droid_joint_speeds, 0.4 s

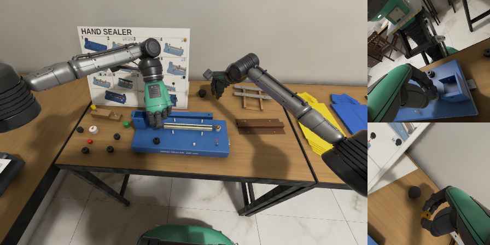R joints 64 23 -55 72 39 -62 24, 664 -90 44, 0 0 -100, 96 27 0, 13, tips 16 33 124, 24 61 126, 6 62 125, -10 42 56, -22 42 51. L joints 88 30 -89 72 114 -102 -120, 475 131 78, 0 0 -100, 96 29 0, 0, tips 28 -50 119, 23 -56 125, 6 -60 126, -10 -43 56, -22 -41 51. Torso joints 213. Base. Head 4 43. Camera 150 8 495, 61 6 -79, 8 -100 -1

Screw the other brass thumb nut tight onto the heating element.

[0.00, -0.01, 0.00, -0.01, 0.00, 0.00, 0.00, 1.00, 0.000, 0.000, 0.000, 0.000, 0.000, 0.000, 0.000, 0.000, 0.000, 0.000, 0.000, 0.000, 0.000, 0.000, 0.000, 0.00, -0.01, 0.00, -0.02, 0.00, -0.01, -0.01, 0.73, -0.007, 0.049, 0.009, 0.004, -0.035, 0.004, 0.002, -0.039, 0.006, 0.001, 0.004, 0.015, 0.002, 0.005, 0.017, 0.000, 0.001, 0.000, -0.002, 0.00, 0.00]
